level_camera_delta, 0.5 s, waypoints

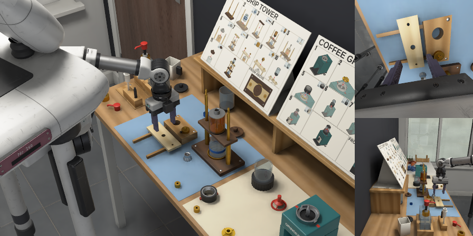R -111 1241 1522, 0 100 0, 83 0 56, 59. Camera 1329, -3 62 78, 100 5 0

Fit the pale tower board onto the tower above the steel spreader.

R490534513500505500500
